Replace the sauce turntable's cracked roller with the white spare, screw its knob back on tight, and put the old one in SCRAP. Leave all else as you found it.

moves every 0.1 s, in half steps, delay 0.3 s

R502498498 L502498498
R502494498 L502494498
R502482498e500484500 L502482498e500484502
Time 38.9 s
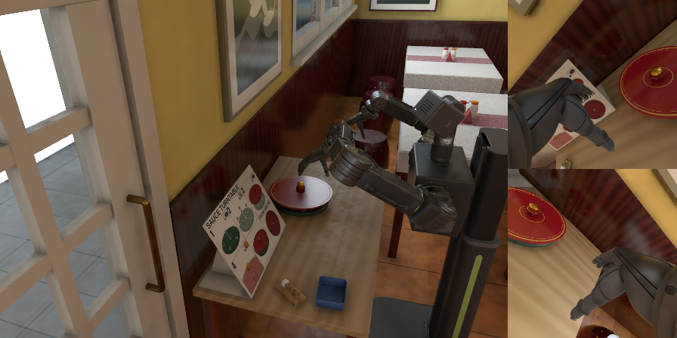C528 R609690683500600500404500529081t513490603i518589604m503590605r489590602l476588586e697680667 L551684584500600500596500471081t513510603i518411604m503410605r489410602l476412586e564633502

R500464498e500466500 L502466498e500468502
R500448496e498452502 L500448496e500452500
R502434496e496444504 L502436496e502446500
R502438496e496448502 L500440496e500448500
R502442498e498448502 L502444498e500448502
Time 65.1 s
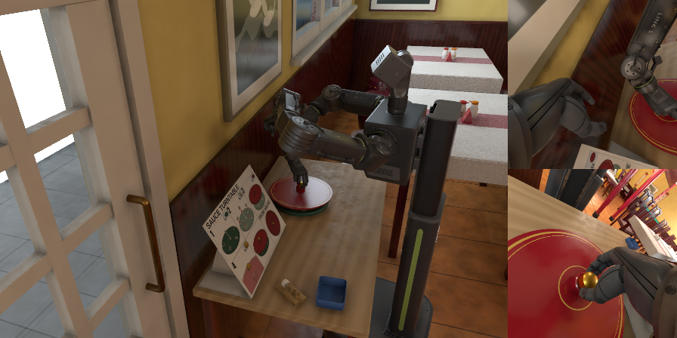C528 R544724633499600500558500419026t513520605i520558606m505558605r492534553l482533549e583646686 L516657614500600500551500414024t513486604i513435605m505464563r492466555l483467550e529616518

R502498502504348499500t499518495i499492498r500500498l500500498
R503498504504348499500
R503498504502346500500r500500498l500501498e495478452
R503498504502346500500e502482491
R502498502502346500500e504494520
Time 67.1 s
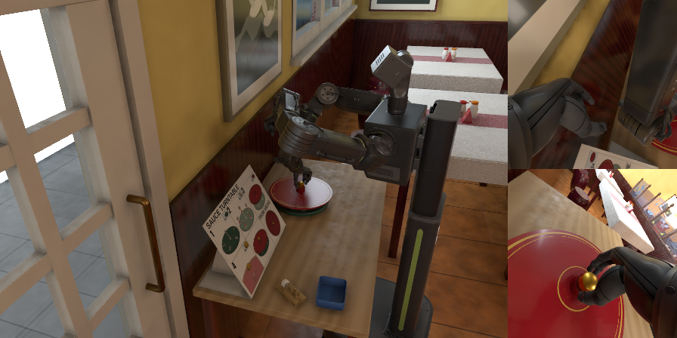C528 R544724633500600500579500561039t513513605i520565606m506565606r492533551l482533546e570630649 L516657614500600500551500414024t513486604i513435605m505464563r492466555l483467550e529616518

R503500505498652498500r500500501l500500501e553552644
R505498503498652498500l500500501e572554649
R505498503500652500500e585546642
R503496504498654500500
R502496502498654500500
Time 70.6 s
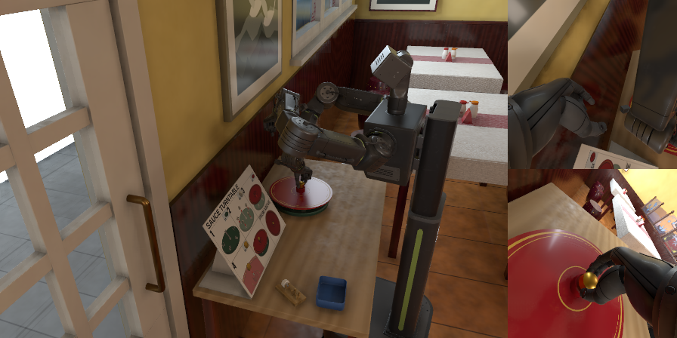C528 R544724633501600500549500587025t512519604i519557605m505557605r492535547l482535543e570630651 L516657614501600500551500414024t513486604i513435605m505464563r492466555l483467550e529616518

Rt500499500i500501500m500501500r500499500
R502498500500510502500t500499500r500499500e499500496
R502498500500548500500t500498500i499502500m500502500e496500478
R502498502500590500500t500498500i500502500m500502500e493500463
R502498502500622500500t500495500i500505500m500506500r500500501l500500501e491502457
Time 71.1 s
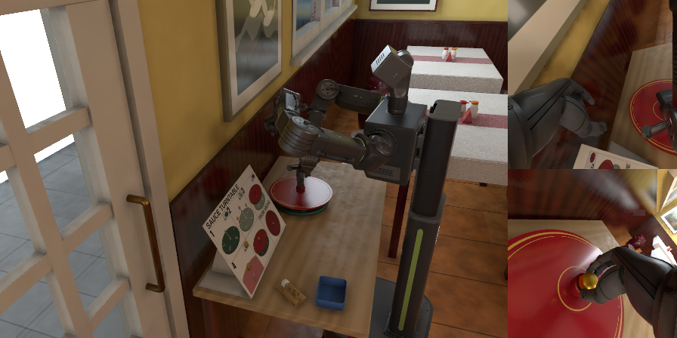C528 R544724633500600500494500600028t513518605i520559606m505558605r492535547l482535543e571629657 L516657614500600500551500414024t513486604i513435605m505464563r492466555l483467550e529616518

R502498500500642502500i500505500r500498502e492506461
R502498498500650502500t500497500i500504500r500499505l500498504e493512477
R500498498498652502500l500499503e497518507
R500498500498652500500r500500503l501498505
R500498502498650500500t500501500r500500502e513548595
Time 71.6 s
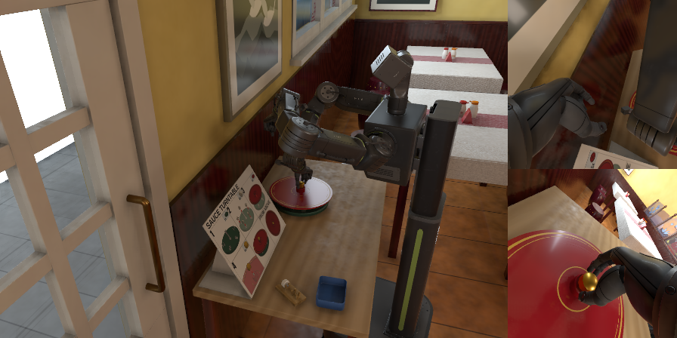C528 R544724634500600500564500577038t512513605i519564606m505564605r492534549l482535544e570630651 L516657614500600500551500414024t513486604i513435605m505464563r492466555l483467550e529616518

R503500504498652498500r500500502e528560631
R505500505498652498500e543554642
R505500505500654498500r500500502l500500501e561550645
R505498503500652500500e580556647
R502498502498652500500
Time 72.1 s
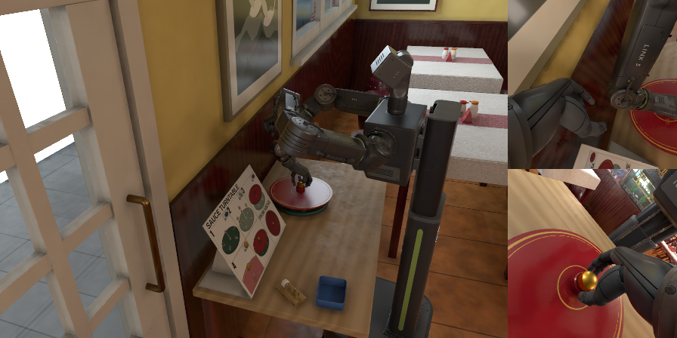C528 R544724633499600500597501476039t512514605i520565606m505565605r492534554l482533549e572636662 L516657614500600500551500414024t513486604i513435605m505464563r492466555l483467550e529616518

R502496502496654501500
R502496502496650501500
R504496499496628501500
R504496499496600503500t500503500i500497500m500497500
R504496499498564502500t500505500i500495500m500495500
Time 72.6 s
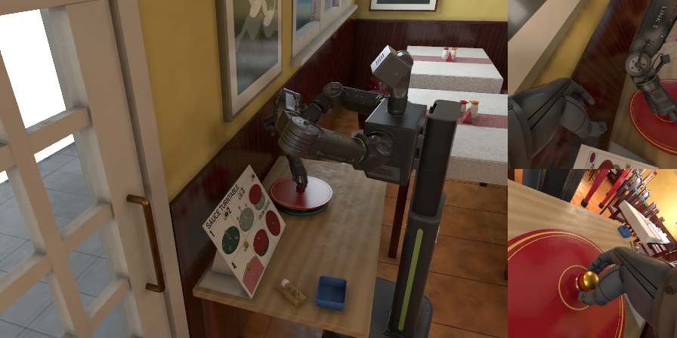C528 R544724634500600502521501402039t512514605i520565606m505565605r492534555l482533550e586643690 L516657614500600500551500414024t513486604i513435605m505464563r492466555l483467550e529617518

Rt500505500i500495500
R502498500498490500500t500505500i500494500m500495500
R502500500500452500500t500505500i500494500m500495500
R502500502500410500500t501500500i500494500m500495500
R502500502500378500500t500504499i500498499m500499499
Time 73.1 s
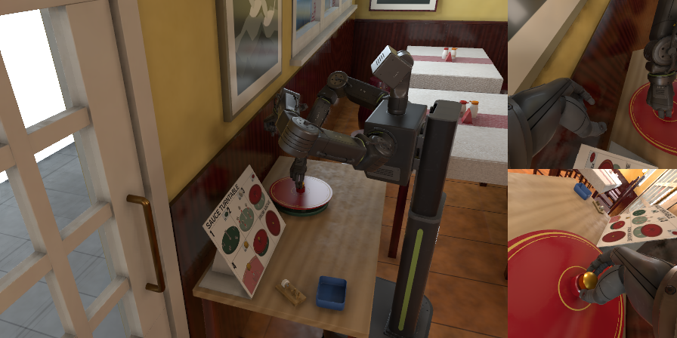C528 R544724633500600500465501406030t512518605i520560606m505560605r492534555l482533550e591631693 L516657614500600500551500414024t513486604i513435605m505464563r492466555l483467550e529617518

R502500502500358500500t500510497i499495498m500496498r500500499l500501499
R502500502498350500500t500516495i499492497m500494497r500500497l500500498
R502498500498348498500t500516496i499491498m500492498l501500498
R504498497500346498500l501500498e421482377 Le499500504
R504498497502346500500r500500498l501500498e419428339
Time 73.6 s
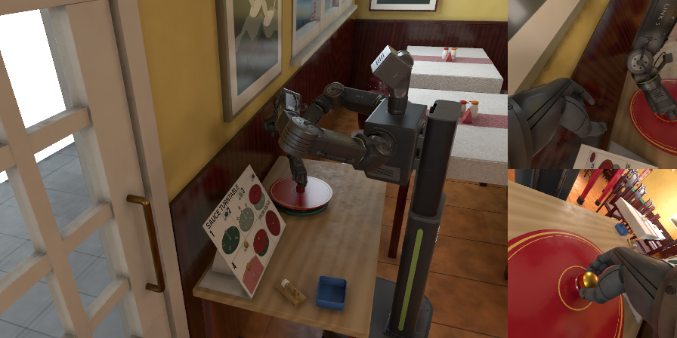C528 R544724633499600501538501408026t513520604i520558605m505559605r492534555l482533550e588644691 L516657614500600500551500414024t513486604i513435605m505464563r492466555l483467550e529616518

R502498500502346500500r500500498l500500498e433400316
R502498502502348500500m500494498r500500498l500500498e457416333
R502498502502348500500
R503498504502348500500t498516496r500500498l500500498e493468432
R503498504502348500500e499482476
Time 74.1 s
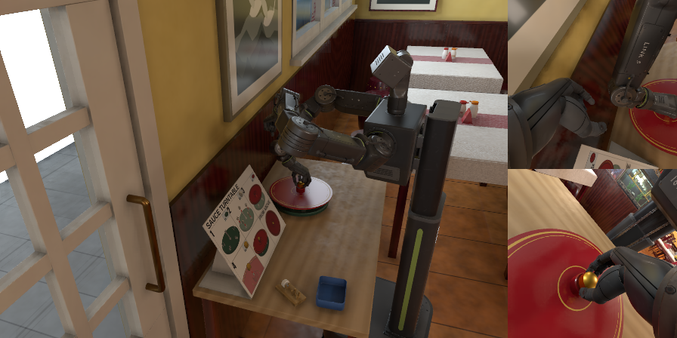C528 R544724633500600499600500495025t514520604i520557605m505557605r492533551l483533546e572638665 L516657614500600500551500414024t513486604i513435605m505464563r492466555l483467550e529616518

R502498502502348502500e504490509
R502498502502350502500r499501499l500501499e506496529
R502498500500372502500e508500539
R502498500500398502500t500513497i499495498m501496498e508502539
R502498500500436502500t500504499i500498499m500498499r501500500l500499500
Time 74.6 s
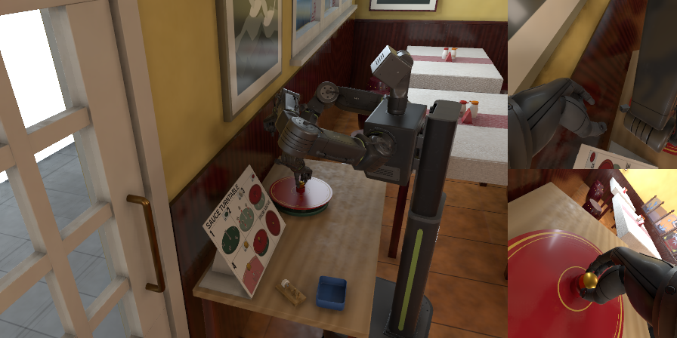C528 R544724634501600499549500587025t513520604i520557605m504557605r492533549l482533544e570630651 L516657614501600500551500414024t513486604i513435605m505464563r492466555l483467550e529616518

R504498499500464502500t500499500i500501500m500501500r501499501
Rt500498500i500501500e502502508
R502500500500494500500t500498500i500502500m500502500
Rt499498500i500502500m500502500
Rt500495500i500506500m500506500r500500501l500500501
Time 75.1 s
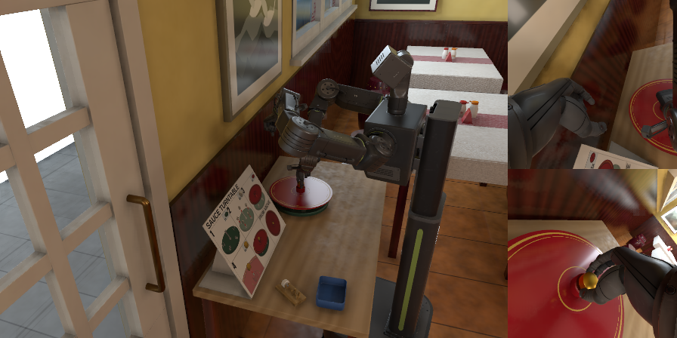C528 R544724633500600500493500600027t513518605i520558605m505558605r492534549l482533544e572629657 L516657614500600500551500414024t513486604i513435605m505464563r492466555l483467550e529616518

Rt500496500m500506500r500500502l500500503
Rr499501504
Rm501501500l500501503
R504498501500518500500r499500503l500500503e499498494
R504498501500542500500r500500502l500500503e494502479
